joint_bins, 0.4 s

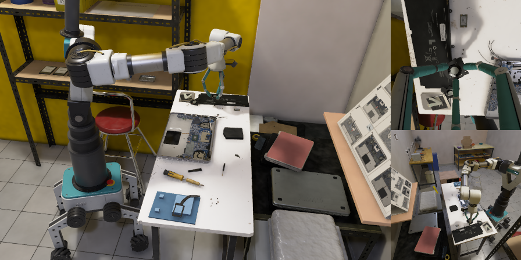R joints 106 11 -105 65 -78 80 10, 647 50 807, 1 0 -100, -74 -68 -1, 36, tips 0 -25 199, 21 13 199, -21 12 199. Torso joints 227. Camera 182 -1361 1668, 21 78 -59, 97 -23 4

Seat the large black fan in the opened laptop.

130 158 129 166 121 127 76 31 128 128 128 128 128 128 128 128 128 128
